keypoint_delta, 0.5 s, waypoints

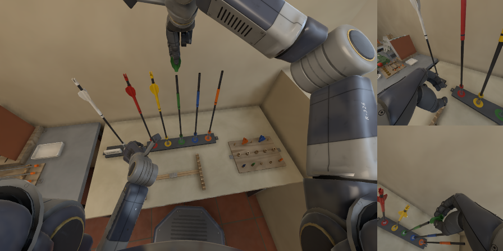R -41 237 440, -2 100 1, -15 -1 99, 4, tips 15 35 124, 24 54 125, 6 53 126, -10 43 56, -22 42 51. L -200 573 287, 12 89 45, 88 11 -46, 22, tips 16 -28 125, 24 -66 125, 7 -65 126, -10 -40 66, -21 -39 60. Base. Camera 790, 0 81 59, 100 0 0

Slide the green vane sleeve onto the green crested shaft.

R501523498496500506498500497t500508498i499496499m500496498r500500500l500500500 L500500500504501498496500503t500500500i500499500m499499500r500500500l501500499 B500500500
